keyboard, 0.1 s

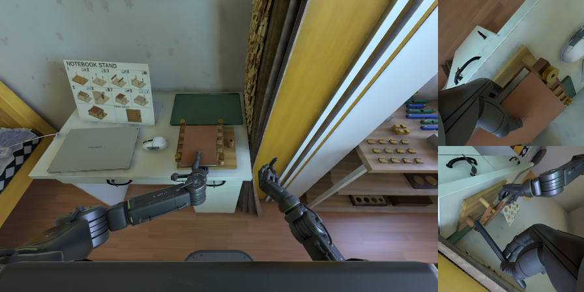R 170 530 283, 14 0 99, -99 0 14, 5, tips 13 29 104, 20 48 106, 6 45 106, -9 36 47, -19 35 43. L -86 620 394, 5 -11 99, 6 -99 -11, 13, tips 12 -24 105, 19 -49 105, 3 -49 105, -10 -48 102, -23 -45 92. Base. Head 0 54. Camera 1454, 0 81 58, 100 0 0

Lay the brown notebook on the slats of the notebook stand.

R> x5 L> z2 thumb 0 2 0 middle 0 -1 0 ring 0 -1 0 little 1 -1 0
